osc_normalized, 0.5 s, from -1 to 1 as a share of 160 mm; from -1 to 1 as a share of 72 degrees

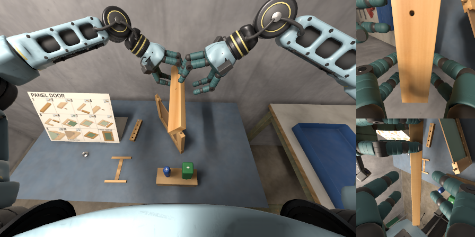R 436 -36 465, 1 71 -71, 1 -71 -71, 49, tips 19 -33 131, 19 33 131, -19 33 131, -19 -33 131. L 513 7 428, 0 -71 -71, 1 71 -71, 42, tips 19 28 130, 19 -30 131, -19 -30 131, -19 28 131. Base. Head 0 55. Camera 120 0 720, 57 0 -82, 0 -100 0

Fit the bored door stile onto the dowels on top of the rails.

[0.031, -0.004, -0.011, 0.000, 0.002, 0.000, 0.12, 0.000, 0.000, 0.000, 0.000, 0.000, 0.000, 0.000, 0.000, 0.000, 0.000, 0.000, 0.000, 0.029, -0.002, -0.015, -0.001, 0.003, 0.006, 0.51, 0.000, 0.000, 0.000, 0.000, 0.000, 0.000, 0.000, 0.000, 0.000, 0.000, 0.000, 0.000, -0.061, 0.050, -0.029, 0.000, 0.000]
